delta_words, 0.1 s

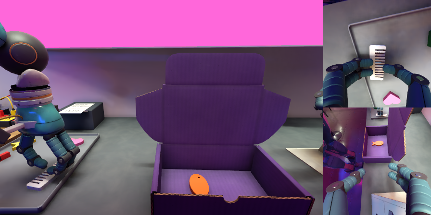R 292 82 233, -67 74 0, 1 0 100, 52, tips 0 -36 146, 12 33 146, -12 34 147. L -237 227 286, 0 100 0, -97 1 23, 18, tips 0 20 129, 12 -16 130, -12 -15 130. Base. Head 0 17. Camera 246, 0 30 96, 100 0 0

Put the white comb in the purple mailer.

R right 0 open 1t500500500i500500500m500500500 L down 6 tipaway 0 close 4t500497499i500502499m500502499 B500500500
